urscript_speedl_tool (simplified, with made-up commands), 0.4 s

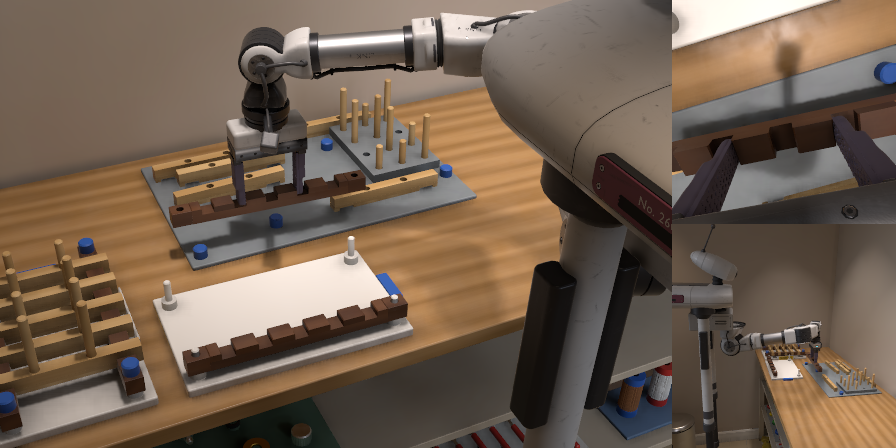R -103 763 1200, 0 100 1, -94 0 -34, 80. Base. Camera 855, 0 57 82, 100 0 0

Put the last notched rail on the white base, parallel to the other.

speedl(in_tool([0.190, 0.079, -0.031, 0.00, 0.00, -0.06]), a=5)
rq_move(92)
set_base([0.000, 0.000, 0.000])
